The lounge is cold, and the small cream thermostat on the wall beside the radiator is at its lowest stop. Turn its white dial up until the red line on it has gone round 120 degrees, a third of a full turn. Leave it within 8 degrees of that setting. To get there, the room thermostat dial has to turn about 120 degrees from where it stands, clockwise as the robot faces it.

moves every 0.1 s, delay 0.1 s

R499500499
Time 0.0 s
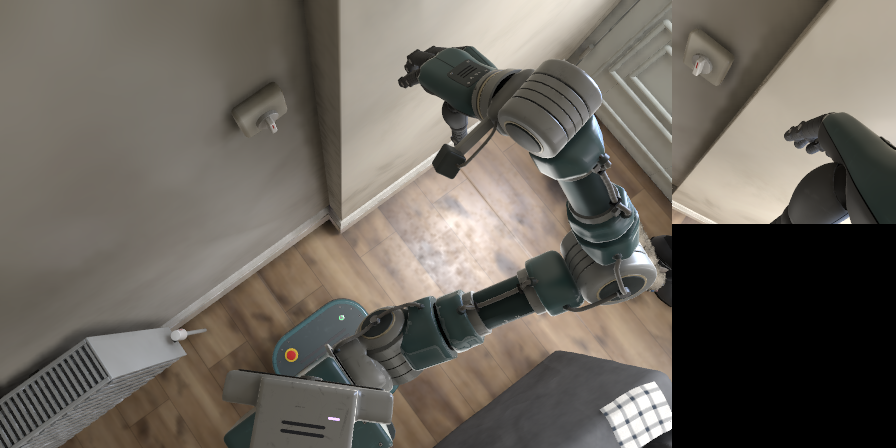C581 R528667317500600500441499581096t515488623i521606624m504606625r487607622l472604602e587679266

R499501499
R499505499e501508501
R499512498e500515501
R499518498e500521501
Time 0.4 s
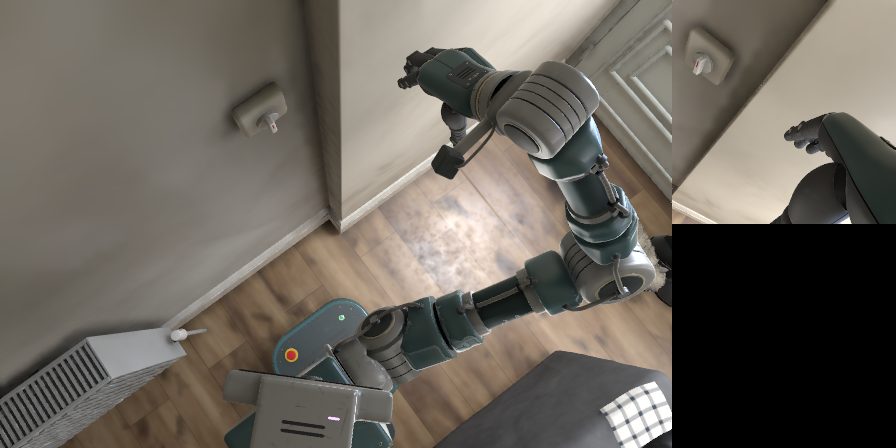C581 R528669317500600500441499581096t515488623i521606624m504606625r487607622l472604602e587682266

R499522499e501525502
R499526499e502529504
R499525499e502528503
R499522499e501525501
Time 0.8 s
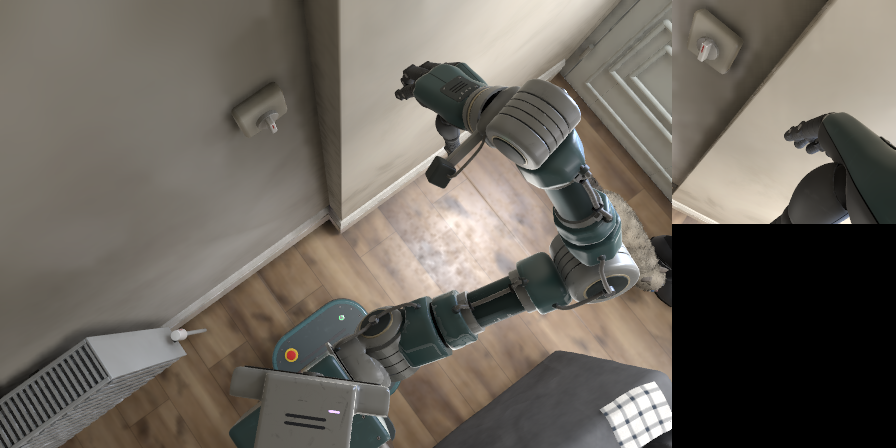C581 R528680317499600500441499581096t515488623i521606624m504606625r487607622l472604602e587692267

R499520498e500523500
R499522498e500525501
R499523499e501525501
R499521499e501523501
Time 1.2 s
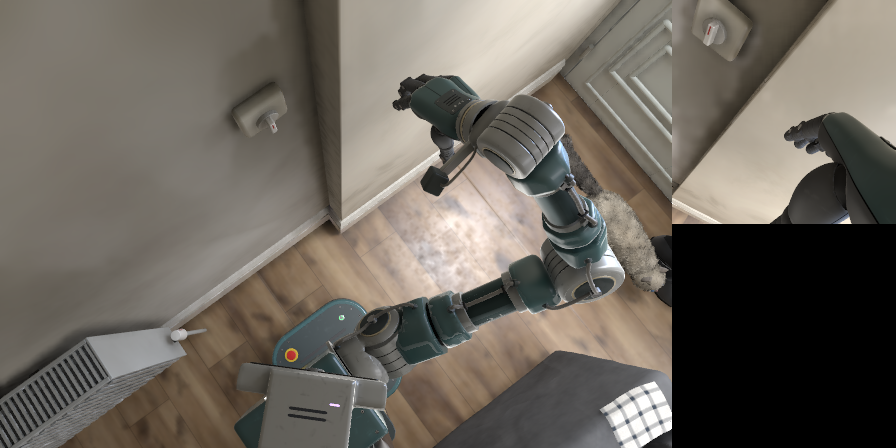C581 R528688317499600500441499581096t515488623i521606624m504606625r487607622l472604602e587699267

R499520499e500523502
R499520499e500523502
R499520499e500523501
R499521499e501524501
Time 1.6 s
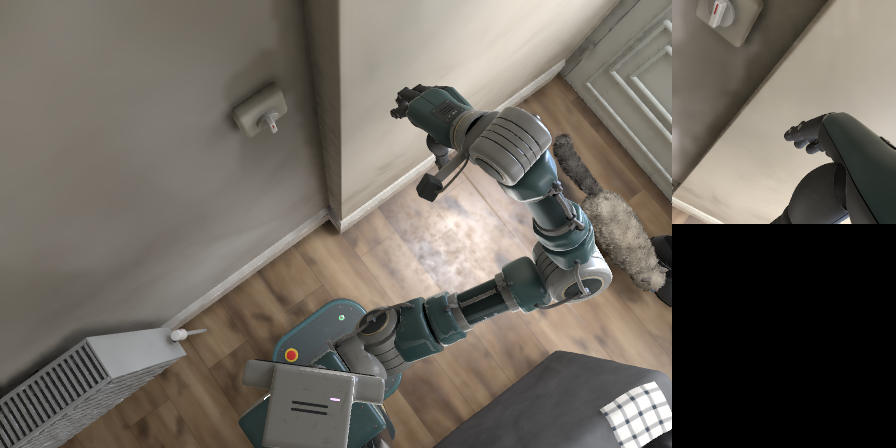C581 R528698317499600500441499581096t515488623i521606624m504606625r487607622l472604602e587710267

R499520499e500523501
R499521499e500524501
R499521498e500524501
R499518498e500521500
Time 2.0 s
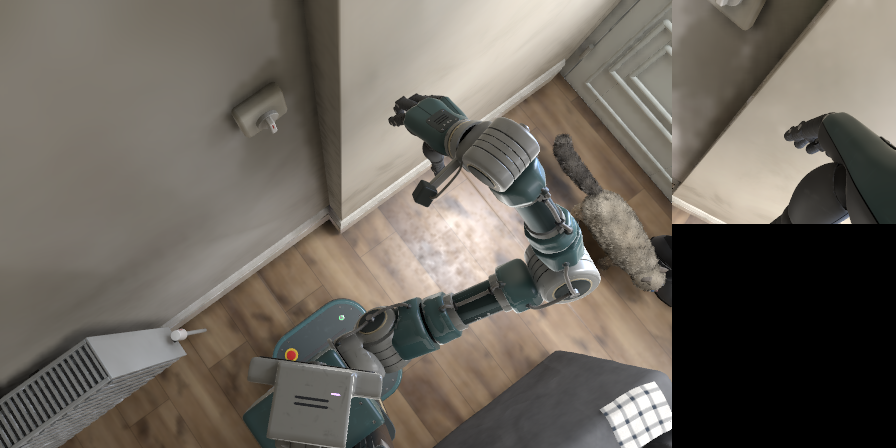C581 R528707317500600500441500581096t515488623i521606624m504606625r487607622l472604602e587719267

R499512499e499514499
hold
hold
hold
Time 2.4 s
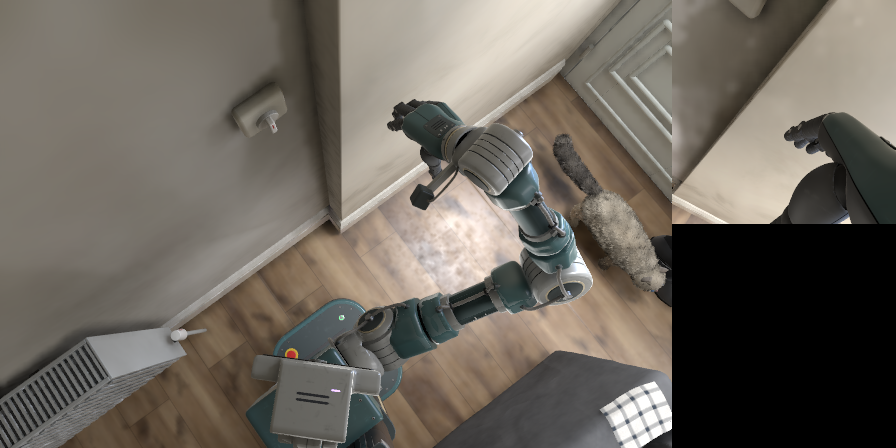C581 R528710317500600500441500581096t515488623i521606624m504606625r487607622l472604602e587722266

hold
hold
R500501497502495496500t500504501i500496501m500496500r500496500l500497502
R500501495505490492500t500510501i500490501m500490500r500490500l500493504
R500500493508484488500t500511501i500488501m500488500r500488500l500491504
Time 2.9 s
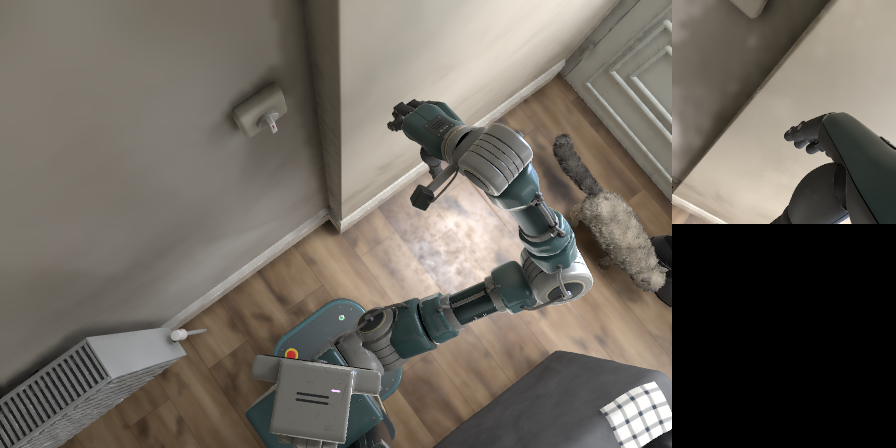C581 R528710317501600501439500579096t515489623i521605625m504606625r487606622l472604603e587722266

R500499491510479484500t500513500i500488500m500488500r500488500l501491504
R499499490511473478500t500512500i500489500m500488500r500488500l501492503
R498499490512468474500t500512500i500489500m500488500r500488500l500491502e497489492
R497499491512466472500t500506500i500490500m500489500r500490500l500491501e497488490
